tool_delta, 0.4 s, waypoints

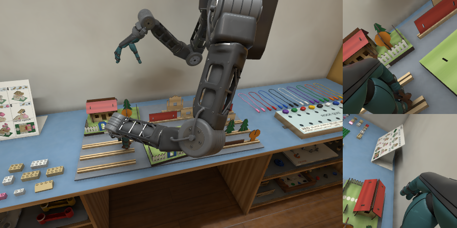R -220 348 991, 0 100 0, -100 0 9, 96, tips 15 -12 123, 21 106 124, 4 106 125, -13 107 122. L -211 642 681, -1 100 -1, 23 -1 -97, 0, tips 15 -41 124, 21 -55 124, 4 -55 123, -10 -40 67. Base. Camera 705, 0 57 82, 100 0 0

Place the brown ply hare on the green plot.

R500500500 L647528467500502496500t500486495i499507497m500507497r500500500 B500500500
